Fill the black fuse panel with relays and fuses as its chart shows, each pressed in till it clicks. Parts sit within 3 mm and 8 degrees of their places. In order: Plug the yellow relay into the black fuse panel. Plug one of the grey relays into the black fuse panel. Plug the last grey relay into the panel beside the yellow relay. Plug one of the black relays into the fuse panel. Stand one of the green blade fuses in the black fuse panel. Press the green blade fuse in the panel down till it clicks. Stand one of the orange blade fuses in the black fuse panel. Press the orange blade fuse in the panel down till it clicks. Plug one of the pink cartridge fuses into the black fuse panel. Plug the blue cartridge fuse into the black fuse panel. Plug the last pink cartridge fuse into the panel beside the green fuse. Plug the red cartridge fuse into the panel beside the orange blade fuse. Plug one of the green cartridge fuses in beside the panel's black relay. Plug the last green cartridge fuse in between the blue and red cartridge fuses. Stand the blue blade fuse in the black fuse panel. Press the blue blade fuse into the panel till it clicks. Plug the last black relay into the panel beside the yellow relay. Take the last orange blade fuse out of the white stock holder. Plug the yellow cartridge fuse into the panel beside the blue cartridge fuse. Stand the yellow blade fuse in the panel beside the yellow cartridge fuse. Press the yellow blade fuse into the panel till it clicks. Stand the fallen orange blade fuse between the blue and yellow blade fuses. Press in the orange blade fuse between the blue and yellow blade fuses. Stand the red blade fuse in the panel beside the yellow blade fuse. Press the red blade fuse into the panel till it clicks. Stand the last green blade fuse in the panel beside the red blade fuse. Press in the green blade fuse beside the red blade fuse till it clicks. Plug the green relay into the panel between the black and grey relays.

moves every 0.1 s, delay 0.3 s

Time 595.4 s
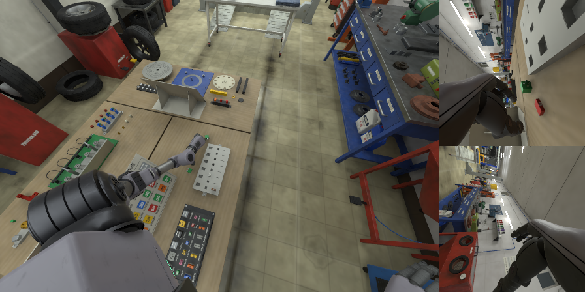C561 R630624214595530498518448584096t515488623i526605624m505606625r484606622l460602603e555623115 L464715382468554578413517453024t515481625i523427626m505457574r489459566l473462559e415646283

L499519500
L500515500
L500510500
L500506500
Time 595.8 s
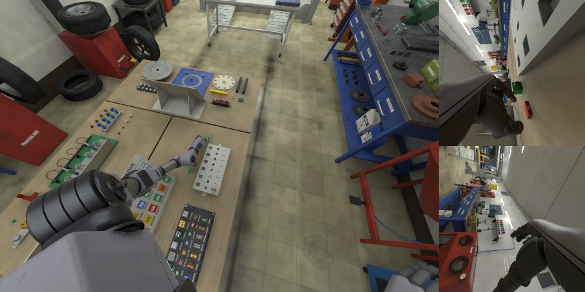C561 R630624214595530498518449584096t515488623i526605624m505606625r484606622l460602603e555623115 L465723383466554577414515451024t515481625i523427626m505457574r489459566l473462559e423647286

hold
Lt502500500
L500501499
hold
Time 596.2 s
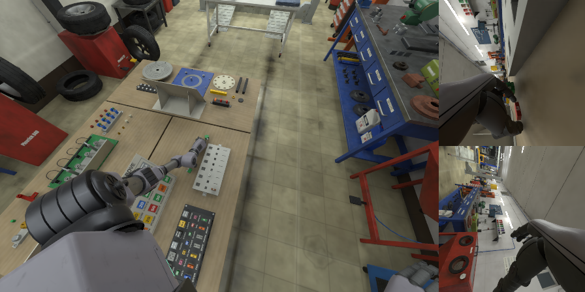C561 R630624214595530498518448584096t515488623i526605624m505606625r484606622l460602603e555623115 L465728383466555577414515451024t514481625i523427626m505457574r489459566l473462559e427647289

Lt503499499
hold
Lt503497500i500503500
Lt502496501i500506500
Li499507500
Lt501495500i499507499
Lt501494499i499508499
Lt501494500
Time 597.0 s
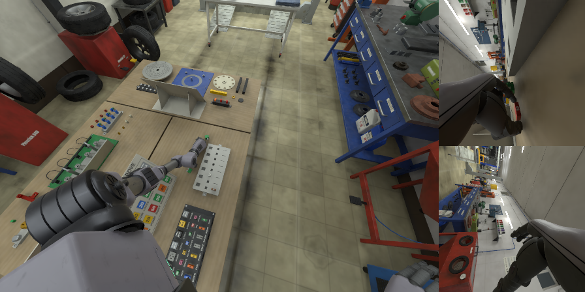C561 R630624214595530498518448584096t515488623i526605624m505606625r484606622l460602603e555623115 L465728383466555577414515451022t514479624i523429626m505457574r489459566l473462559e427647289

Lt501499500i500502500
Lt501496499i500506498m500500499
Lt501491498i499510497m500500497r500500497l500500497
Lt501488497i499512496
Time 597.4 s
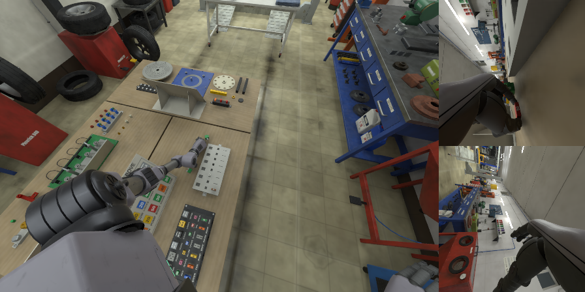C561 R630624214595530498518448584096t515488623i526605624m505606625r484606622l460602603e555623115 L465728383466555577414515451015t514475624i522434626m505457574r489459566l473462559e427647289

Lm500500497r500500497
L499499499i499513496m500500497r500500497l500500498
L499496499m500500497l500500498
L500488500t503491498i499511497m500500497r500500497l500500498
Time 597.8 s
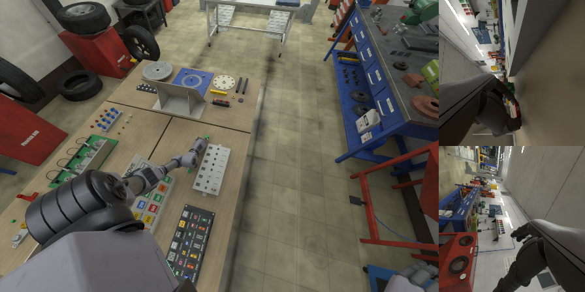C561 R630624214595530498518448584096t515488623i526605624m505606625r484606622l460602603e555623115 L465728383466555577414515451013t514474624i522435626m505456572r489459563l473462557e427647289

L500480501t503494499i500507498m500500497r500499497l500499498
L500471501t502495499i499505499m500500497
L500466500t501493499i499507499m500499498r500499499
L500466500501500500500t501492499i499508498l500499499
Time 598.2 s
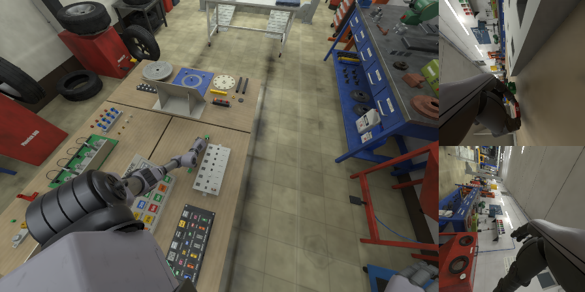C561 R630624214595530498518448584096t515488623i526605624m505606625r484606622l460602603e555623115 L465726382466555576414515451013t513474624i522436625m505456568r489459560l473462555e424647287

L500471500t501491498i499510497m500499499r500499499
L500482500t502489498i499511497m500500498l500499498
Lt502488497i499511496r500499499
L500499500t502489498i499510497m500500499
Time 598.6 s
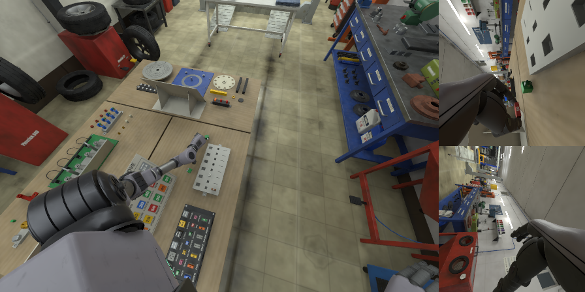C561 R630624214595530498518448584096t515488623i526605624m505606625r484606622l460602603e555623115 L465714383466555576414515451014t514474624i522435626m505456565r488458558l473461553e416646283

Lt502493498i500506498
Li499507498m500500501r500501501l500500501
Lt502488497i499511496
Li499512496r500500499
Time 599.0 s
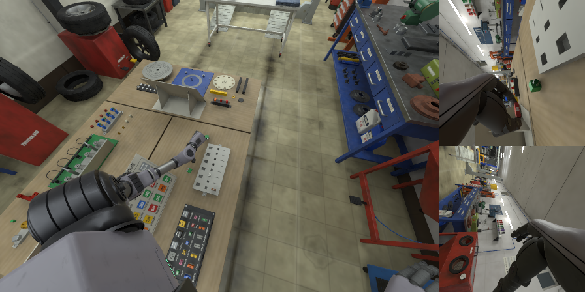C561 R630624214595530498518449584096t515488623i526605624m505606625r484606622l460602603e555623115 L465708383466555576414515451014t514474624i522436626m505455563r488457557l472460551e414646282

Lm500500499l500500499
hold
hold
hold
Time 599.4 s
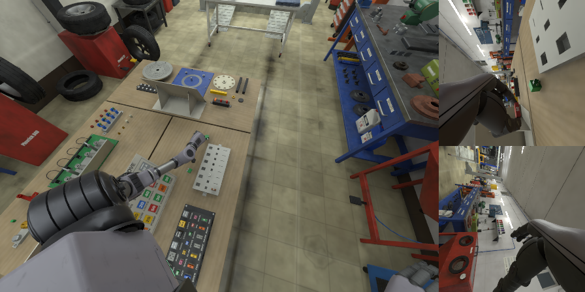C561 R630624214595530498518448584096t515488623i526605624m505606625r484606622l460602603e555623115 L465708383466554577414515451014t514474624i522436625m505455564r488458557l472460552e414646282

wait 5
B499497503
B496487511
B492473524
B488459536
B485449545
